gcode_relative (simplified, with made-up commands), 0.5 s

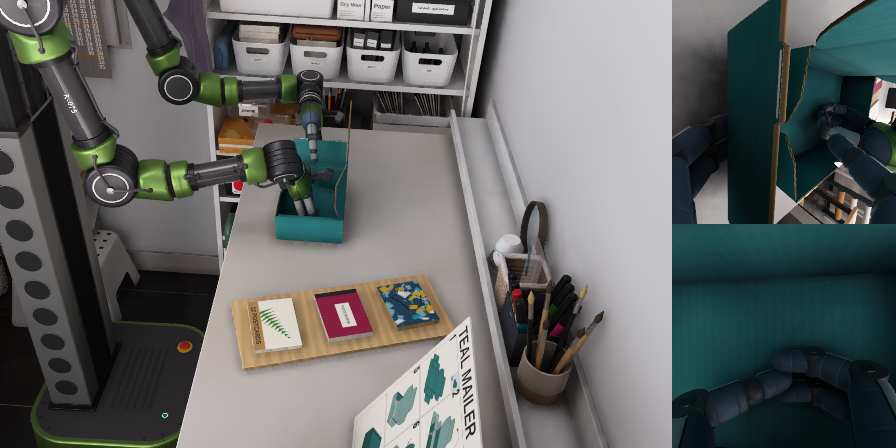R 557 -34 2, 31 11 -94, 6 -99 -10, 0, tips 0 -3 125, 12 1 129, -12 1 125. L 554 114 63, 15 -70 -70, -4 -71 70, 78, tips 0 48 145, 12 -48 146, -12 -47 146. Base. Camera 609 -1318 923, 0 81 -59, 100 3 5

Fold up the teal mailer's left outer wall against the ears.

T1 G91 G1 X0.0 Y0.0 Z0.0 A0.0 B0.0 C0.0 S0.1
T1 M100 (thumb) 0.0 0.0 1.0
T1 M100 (middle) 0.0 -1.1 -0.2
T2 G91 G1 X-3.1 Y-18.3 Z32.5 A-13.6 B-6.2 C2.2 S74.2
T2 M100 (thumb) 0.0 -5.3 -3.0
